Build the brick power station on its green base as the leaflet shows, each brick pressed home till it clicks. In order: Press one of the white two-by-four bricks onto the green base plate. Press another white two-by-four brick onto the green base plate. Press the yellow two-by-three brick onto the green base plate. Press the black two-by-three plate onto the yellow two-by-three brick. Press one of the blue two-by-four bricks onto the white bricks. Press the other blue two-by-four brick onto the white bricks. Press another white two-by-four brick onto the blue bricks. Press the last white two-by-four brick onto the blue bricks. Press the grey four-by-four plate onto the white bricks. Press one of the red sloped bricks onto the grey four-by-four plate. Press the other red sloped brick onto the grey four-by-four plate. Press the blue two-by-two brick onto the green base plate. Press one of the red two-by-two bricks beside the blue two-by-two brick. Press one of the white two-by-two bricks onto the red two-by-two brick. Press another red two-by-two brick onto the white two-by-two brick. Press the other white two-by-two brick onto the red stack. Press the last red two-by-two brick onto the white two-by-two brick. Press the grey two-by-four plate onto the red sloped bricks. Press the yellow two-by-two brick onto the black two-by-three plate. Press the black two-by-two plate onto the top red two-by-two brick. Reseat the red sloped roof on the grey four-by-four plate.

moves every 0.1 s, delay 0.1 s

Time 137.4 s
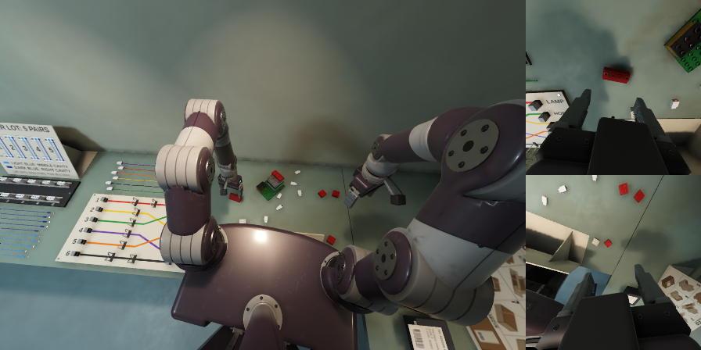C560 R584648305504599489593500536074e564537268 L466719346495599488594500466078e468594341 E512560

R536482463503533500500e501494473 L502515502
R536483462503533499500e499495478 L501506500
R537484462503533498500e500496484
R538490462502533498500e503499490
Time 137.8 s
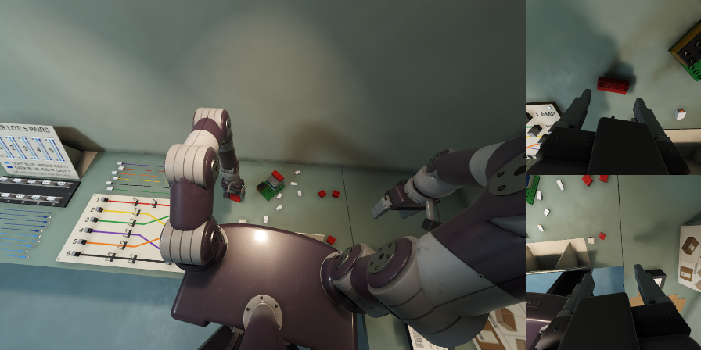C560 R600641289498600494599501486074e564536258 L467725346496599488594499465078e469599343 E512560

R537495464502532498500e508501494
R534498467502529497500e510501496
R528499472501525497500e510501497
R520499480501518498500e508501498
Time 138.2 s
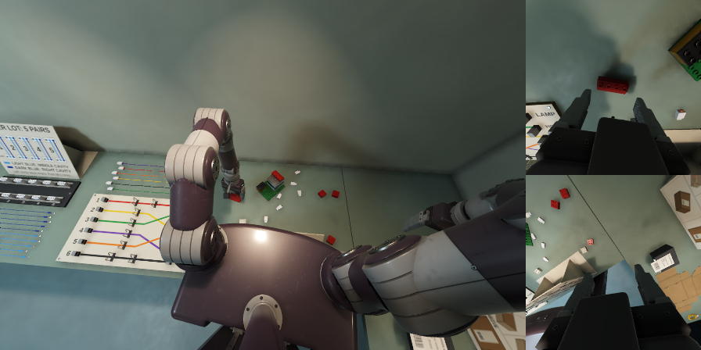C560 R615639275498600500583501444074e568536256 L467725346496599488594499465078e469599343 E512560

R512499487500510498500e505501499
Re502500500
R501499498500501499500
R500500499500501500500
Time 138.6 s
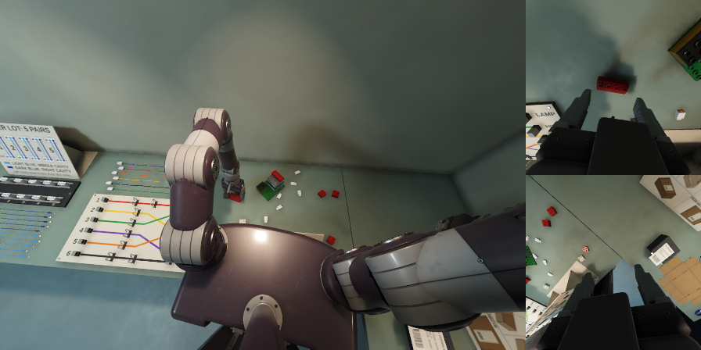C560 R619639271500600500575500433074e569536255 L467725346496599488594500465078e469599343 E512560

hold
hold
R499499498
hold
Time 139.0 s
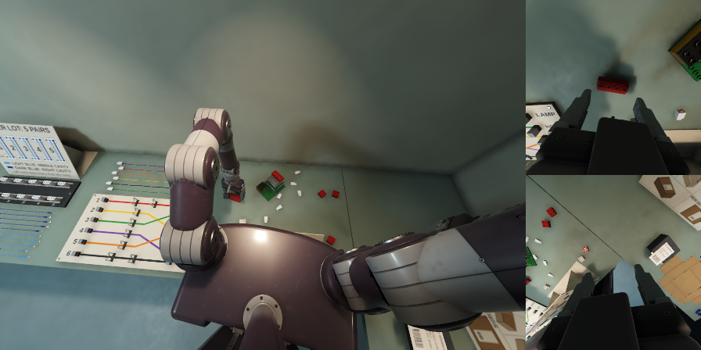C560 R620639271500600500574500433074e569536255 L467725346496599488594500465078e469599343 E512560

R499499499 L499500499
L498500500
hold
hold
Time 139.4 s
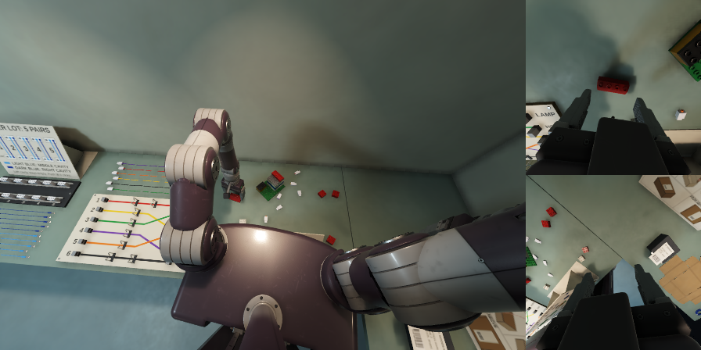C560 R620639271500600500574500433074e569536255 L467725346496599488594500465078e468599343 E512560

hold
Re495506498 L499508500
L498517501
L498519501
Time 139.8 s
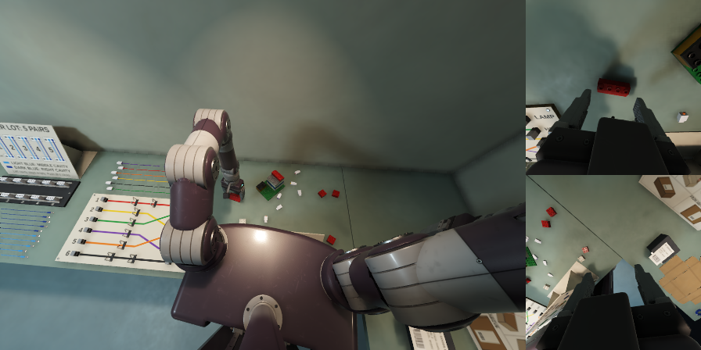C560 R620637271500600500574500433074e568536255 L466727347496599488594499465078e468601343 E512560

L499517501
L499513499
L500507499
L500502500
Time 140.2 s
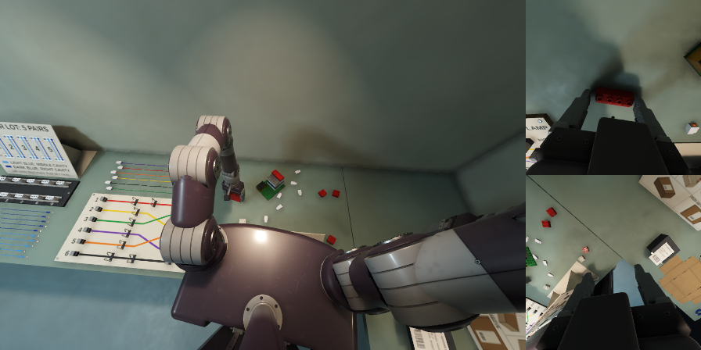C560 R620637271500600500574500433074e568536255 L466733347496599488594499465078e468606344 E512560

hold
hold
hold
L500500499500500500460
L500500499500500500460
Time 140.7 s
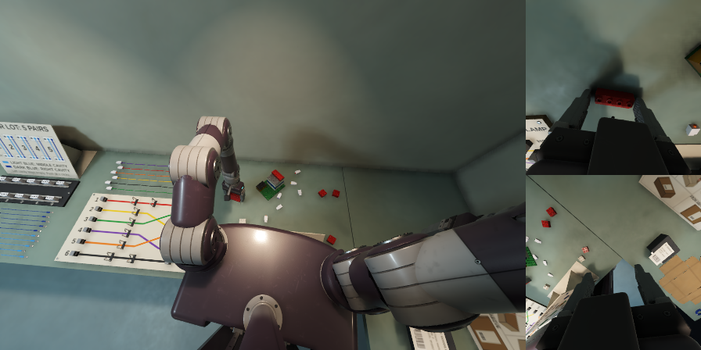C560 R620637271500600500574500433074e568536255 L466733347496599488594500465067e468607344 E512560

L499499499500500500460
L499499499500500500490
L502494500500501500490
L505486501500502500490
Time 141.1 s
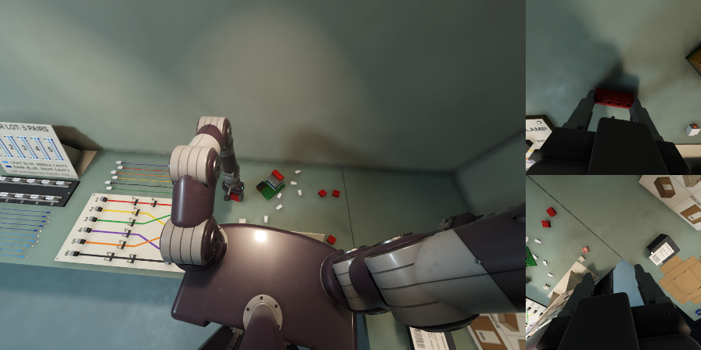C560 R620637271500600500574500433074e568536255 L467733347496599488593500464062e468606344 E512560

L513478504500504500500
L525473507500507500500
L534471510500510500500
L539473511499511500500
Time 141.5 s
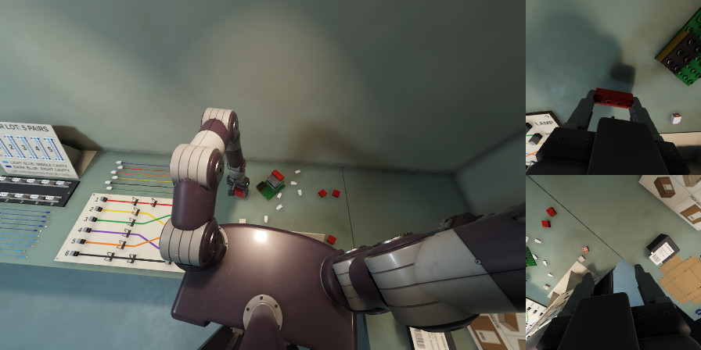C560 R620637271500600500574500433074e568536255 L477722351494599489589500455062e477596342 E512560

L541476512499512500500
L543479513500512499500
L544481514500512499500
L545483514500513499500
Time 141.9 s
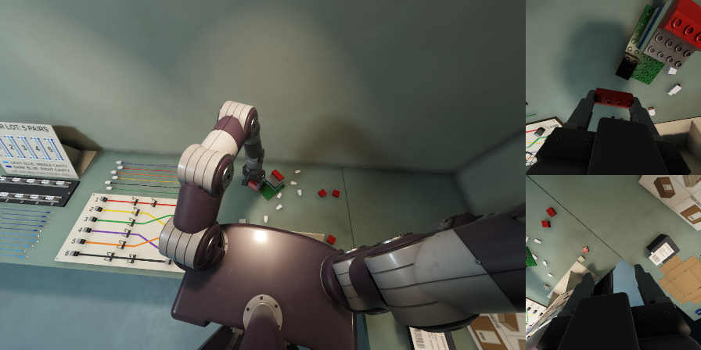C560 R619637271500600500574500433074e568536255 L495712357492599490580501440062e490590338 E512560

L543488514500513499500
L538496512500511499500
L527502509500508499500
L513507504
